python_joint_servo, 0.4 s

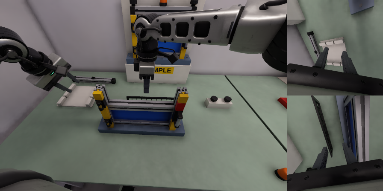R joints 106 -8 -106 64 -67 81 146, 454 98 189, 0 0 -100, -98 -21 0, 41. L joints 102 97 -95 128 -100 75 -76, 377 391 193, 42 0 -91, -86 31 -40, 37. Torso joints 402. Base. Head 15 45. Camera 119 21 478, 68 18 -71, 26 -97 0
right.servo_j([1.854, -0.141, -1.847, 1.120, -1.174, 1.422, 2.549])
right.gripper.move(0.041)
left.servo_j([1.783, 1.696, -1.666, 2.232, -1.751, 1.305, -1.324])
left.gripper.move(0.037)
torso.move(0.402)
base.move(0.000, 0.000, 0.000)
head.move(0.260, 0.785)

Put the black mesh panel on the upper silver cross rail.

right.servo_j([1.750, -0.197, -1.892, 0.899, -1.211, 1.407, 2.395])
